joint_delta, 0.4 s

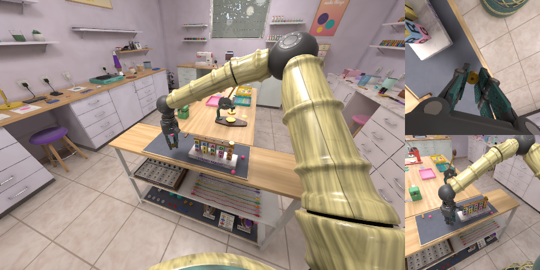R joints 125 16 51 98 -56 -62 49, 736 23 97, 0 0 -100, -22 98 0, 21. Torso joints 493. Base. Head -12 36. Camera 136 -19 577, 79 -17 -59, -21 -98 0

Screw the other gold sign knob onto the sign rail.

R485572568523454424093480 T501 B500500500
